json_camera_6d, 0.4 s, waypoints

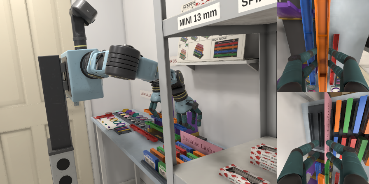R 233 141 939, 42 86 29, -81 50 -31, 16, tips 19 -16 131, 19 16 131, -19 16 131, -19 -16 131. L 120 130 1240, 8 99 14, -91 13 -40, 20, tips 19 18 131, 19 -19 131, -19 -18 131, -19 18 131. Base. Camera 451, -9 -99 -14
{"right": {"position": [0.233, 0.141, 0.939], "rotation": [0.407, 0.101, -0.908, -0.810, 0.500, -0.308], "gripper": 0.016, "thumb": [0.019, -0.016, 0.131], "index": [0.019, 0.016, 0.131], "middle": [-0.019, 0.016, 0.131], "ring": [-0.019, -0.016, 0.131]}, "left": {"position": [0.120, 0.130, 1.240], "rotation": [0.410, 0.092, -0.908, -0.909, 0.130, -0.397], "gripper": 0.020, "thumb": [0.019, 0.018, 0.131], "index": [0.019, -0.019, 0.131], "middle": [-0.019, -0.018, 0.131], "ring": [-0.019, 0.018, 0.131]}, "base": [0.000, 0.000, 0.000]}

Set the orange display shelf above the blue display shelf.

{"right": {"position": [0.233, 0.141, 0.939], "rotation": [0.407, 0.101, -0.908, -0.810, 0.500, -0.308], "gripper": 0.016, "thumb": [0.019, -0.016, 0.131], "index": [0.019, 0.016, 0.131], "middle": [-0.019, 0.017, 0.131], "ring": [-0.019, -0.017, 0.131]}, "left": {"position": [0.191, 0.103, 1.268], "rotation": [0.410, 0.091, -0.907, -0.908, 0.137, -0.396], "gripper": 0.005, "thumb": [0.019, 0.005, 0.126], "index": [0.019, -0.001, 0.123], "middle": [-0.019, 0.001, 0.123], "ring": [-0.019, 0.000, 0.123]}, "base": [0.000, 0.000, 0.000]}
